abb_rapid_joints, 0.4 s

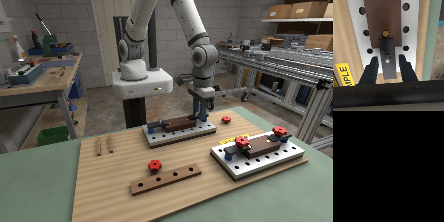R joints -22 35 111 0 35 109, 523 187 78, 0 0 -100, -100 -5 0, 37. Torso joints 577. Base. Camera 1048 -112 404, -84 26 -47, 30 95 -1
MoveAbsJ [-22.1,34.6,110.8,-0.3,34.7,109.2], vmax, fine, tool0;
g_MoveTo 37.3;
Set_torso [576.5];
Set_base [0.0,0.0,0.0];

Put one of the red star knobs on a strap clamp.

MoveAbsJ [-23.2,32.8,109.7,-0.3,37.7,95.1], vmax, fine, tool0;
g_MoveTo 52.1;
Set_base [0.1,0.0,0.0];
